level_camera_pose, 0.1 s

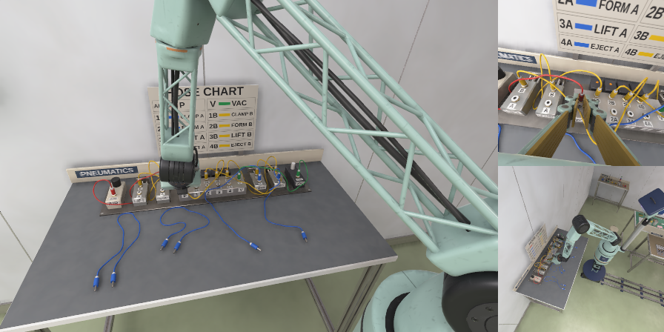R -221 643 818, -16 70 70, 97 -1 22, 12. Base. Camera 721, 3 56 83, 100 -5 0
R445661454484570570597499522012 B500500500

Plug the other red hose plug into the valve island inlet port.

R445661454484570570597500523000
